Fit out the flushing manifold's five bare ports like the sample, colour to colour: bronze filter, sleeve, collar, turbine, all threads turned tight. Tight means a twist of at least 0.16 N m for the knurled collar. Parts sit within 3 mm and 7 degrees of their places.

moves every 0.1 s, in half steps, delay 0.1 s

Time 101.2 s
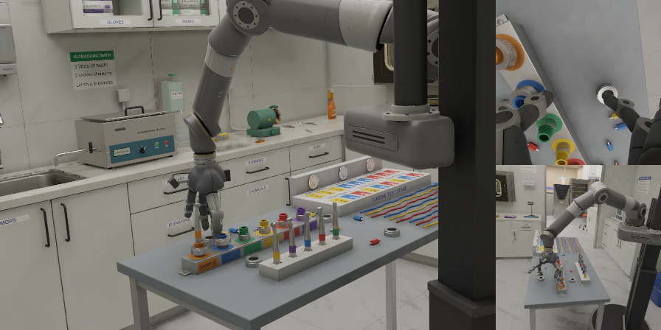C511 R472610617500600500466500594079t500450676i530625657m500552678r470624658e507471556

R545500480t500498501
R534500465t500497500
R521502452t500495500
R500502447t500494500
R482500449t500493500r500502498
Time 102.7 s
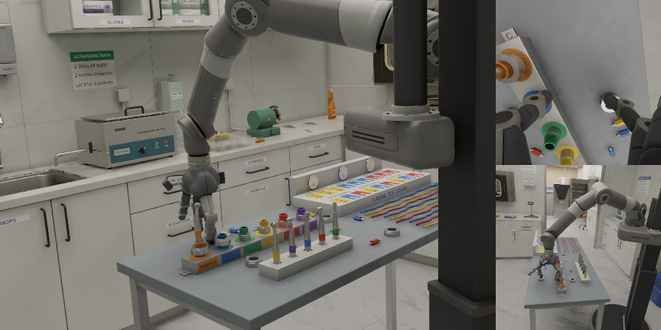C511 R467610614500600500466500594080t500449676i530625657m500552678r470623659e506473555

R551502512e510482512
R549500494t500498500e511472504
R542500477
R533500461t500496500
R516500450t500494500
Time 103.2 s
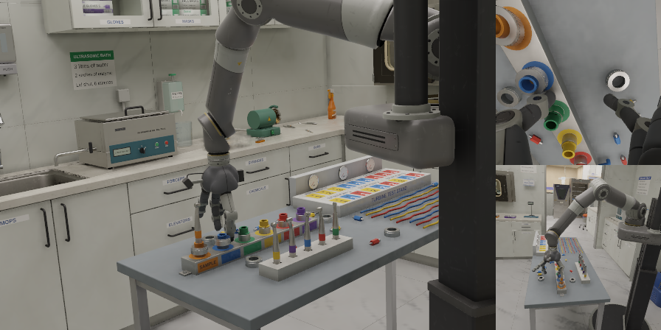C511 R479610613500600500465500594077t500451676i530625657m500552678r470623659e509466556

R496500445t500493500
R479502448t500493500
R466500454t500495500
R474500472
Rt500501500
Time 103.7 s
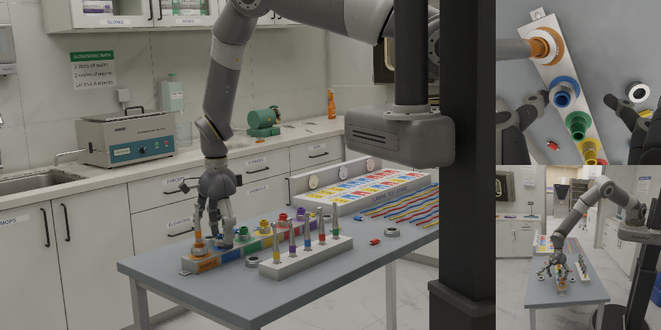C511 R475610601500600500464500593085t500443676i530625657m500552678r470623659e507464548

R504500501t500502500
Rt500503500
R496500501
R477498504
R460498511
